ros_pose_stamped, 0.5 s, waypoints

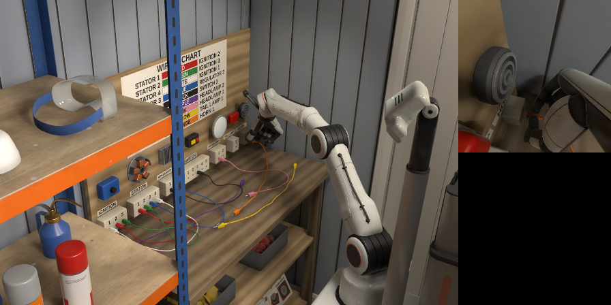R 755 -463 49, 47 14 -87, -8 -98 -20, 0, tips 25 52 154, 27 78 157, 9 64 89, -14 61 79, -31 60 72. Base. Camera -291 1284 1011, 50 -74 -45, -83 -56 1
pose: {position: {x: 0.7548, y: -0.4631, z: 0.0488}, orientation: {x: -0.965, y: 0.064, z: -0.236, w: 0.090}}
gripper: {position: 0.0000}
thumb: {thumb_x: 0.0251, thumb_y: 0.0518, thumb_z: 0.1545}
index: {index_x: 0.0268, index_y: 0.0783, index_z: 0.1574}
middle: {middle_x: 0.0091, middle_y: 0.0637, middle_z: 0.0888}
ring: {ring_x: -0.0141, ring_y: 0.0612, ring_z: 0.0794}
little: {little_x: -0.0310, little_y: 0.0596, little_z: 0.0720}
base: {forward: 0.0000, left: 0.0000, turn_left: 0.000}

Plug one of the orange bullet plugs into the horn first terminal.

pose: {position: {x: 0.7649, y: -0.4633, z: 0.0491}, orientation: {x: -0.965, y: 0.064, z: -0.237, w: 0.090}}
gripper: {position: 0.0003}
thumb: {thumb_x: 0.0301, thumb_y: 0.0728, thumb_z: 0.1434}
index: {index_x: 0.0302, index_y: 0.0576, index_z: 0.1437}
middle: {middle_x: 0.0091, middle_y: 0.0638, middle_z: 0.0887}
ring: {ring_x: -0.0142, ring_y: 0.0610, ring_z: 0.0796}
little: {little_x: -0.0302, little_y: 0.0592, little_z: 0.0723}
base: {forward: 0.0001, left: 0.0000, turn_left: 0.000}
